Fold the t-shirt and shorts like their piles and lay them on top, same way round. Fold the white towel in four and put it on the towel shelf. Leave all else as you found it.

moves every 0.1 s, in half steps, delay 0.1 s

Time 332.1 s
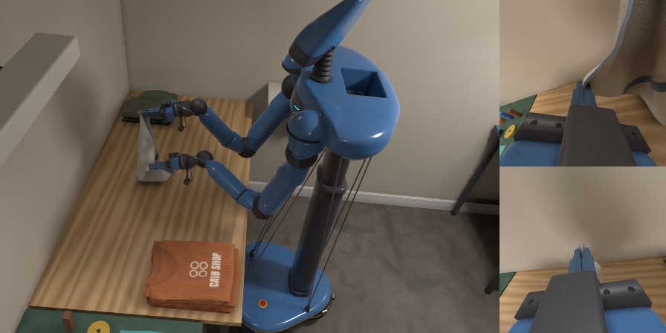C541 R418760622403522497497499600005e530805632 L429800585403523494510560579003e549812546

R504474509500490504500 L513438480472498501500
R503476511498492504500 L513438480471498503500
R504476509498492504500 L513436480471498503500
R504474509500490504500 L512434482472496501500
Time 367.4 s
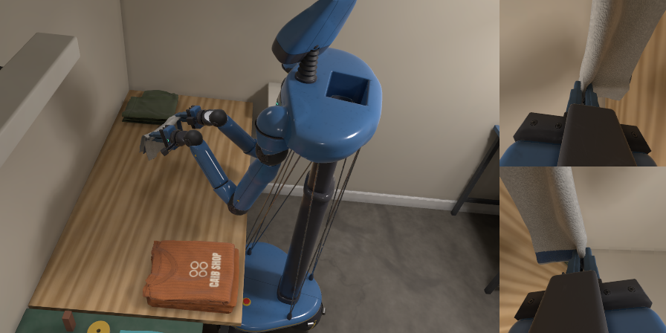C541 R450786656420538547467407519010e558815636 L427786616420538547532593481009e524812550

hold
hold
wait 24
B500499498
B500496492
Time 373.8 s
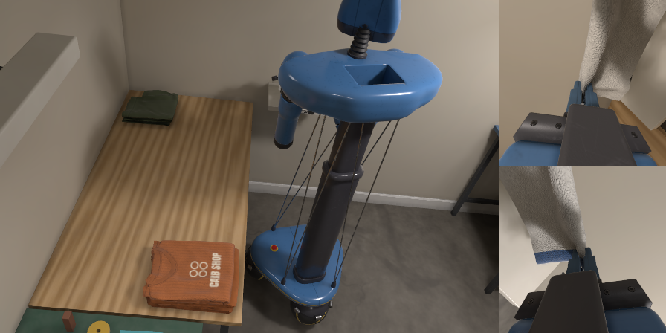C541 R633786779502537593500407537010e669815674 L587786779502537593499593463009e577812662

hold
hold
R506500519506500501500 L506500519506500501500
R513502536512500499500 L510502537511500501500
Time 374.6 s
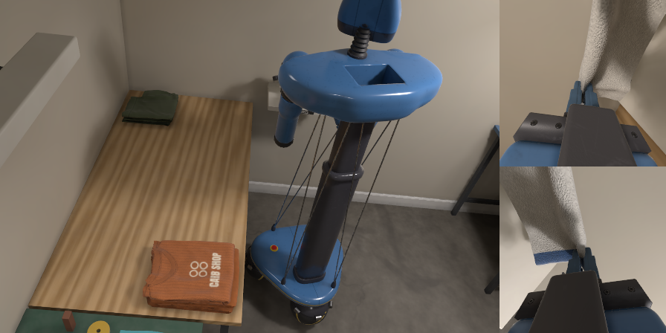C541 R636788789503528596500404528010e670815675 L590788790503528596499596472009e578811665

R510510537515502501500 L509510539515502501500
R508512536513502500500 L509512539513502500500
R508514540512500499500 L510514541512500499500
R510518541512500499500 L509518543512500499500
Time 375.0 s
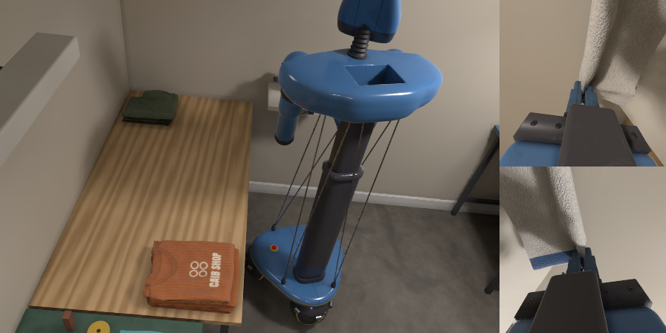C541 R638790797503518598501402518009e670815676 L592790799503518598499598482009e579810669

R508522536509502500500 L507520538512502499500
R507524526509502500500 L504524527509502500500
R503524511504500500495 L502524513
R501524498 L500524500
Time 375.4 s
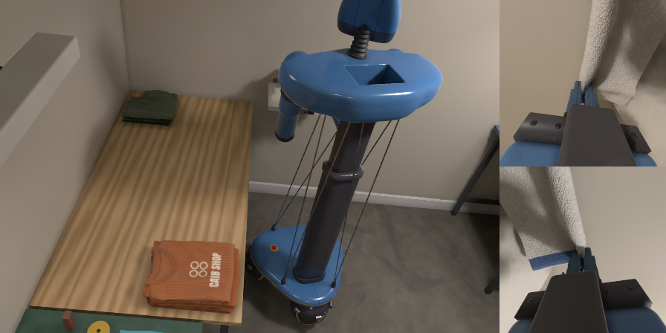C541 R640795805504511599501401511009e670814678 L594795806504512599499599488009e579809672

R500526496 L500526496500500500500
R499528493498500499500 L499526493
R499526488496500500500 L499526488496500500500
R500526482493500501500 L499528481493500501500
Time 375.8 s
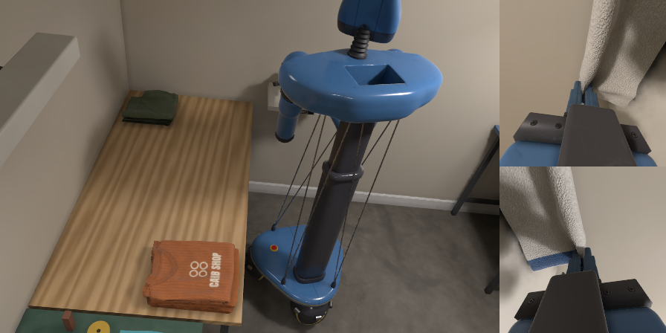C541 R640801804504512599500401512009e671815676 L594801806504512599499599488009e579809670

R500526475491500500500 L498526474493500501500
R499526468491500500500 L499526468493500501500
R499526463491500500500 L499526463491498500500
R499528463490502502500 L499526463491498500500
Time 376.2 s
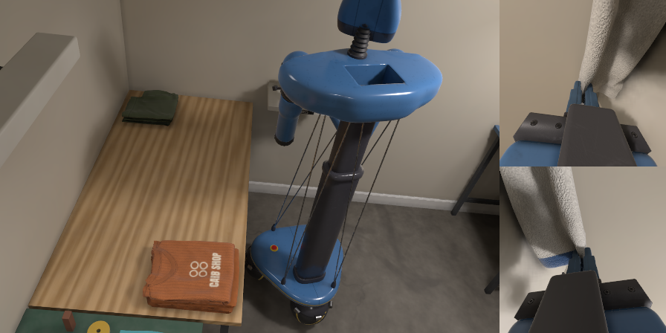C541 R640808798503519598500402519009e673816670 L594808800504519598499598481009e578812664

R500526466490502502500 L498526465490500502500
R500526466488500501500 L497526467490500502500
R498526465488500501500 L497526467488500501500
R498526465488500501500 L498526465488500501500
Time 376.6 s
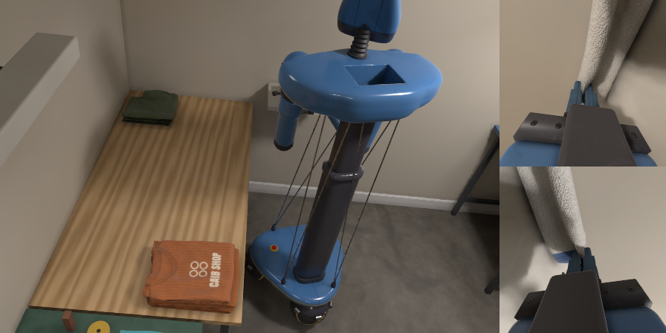C541 R640814790504527596501404527009e676816665 L593814792503526596499597474009e577814657

R499524468488500501500 L500522466488500501500
R501520469488500501500 L499522468488500501500
R500518470491500500500 L499520472488500501500
R499518472491500500500 L501518473490500502500
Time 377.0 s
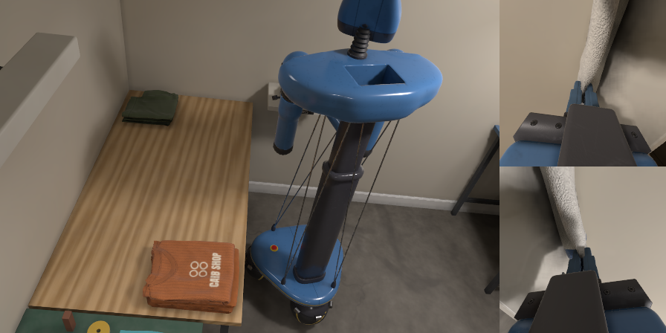C541 R639818783504533594502406533009e678816661 L593818785503533594499594467009e576815653

R499516477488500501500 L500514475491500500500
R499516477488500501500 L499516477489500499500
R499514477491500500500 L498512478488500501500
R500510479491500500500 L500510479490500502500
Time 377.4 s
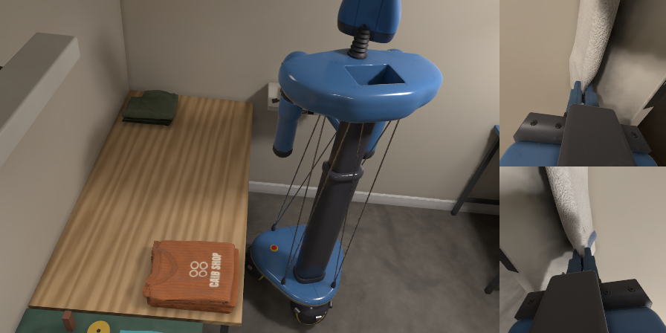C541 R639822777503540591501409540009e680816658 L593822779503540591498591460009e576815648

L500506487
R500502496496500500500
L500500500498500499500
hold
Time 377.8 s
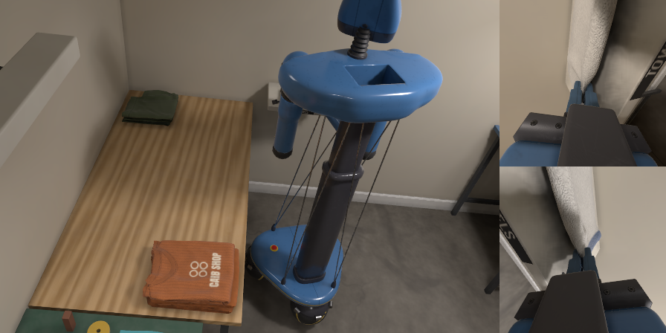C541 R639823775503543590501410543009e681816657 L593823776503543590498590457009e575815647

hold
L500500500497500501500
hold
R500504496 L500504496
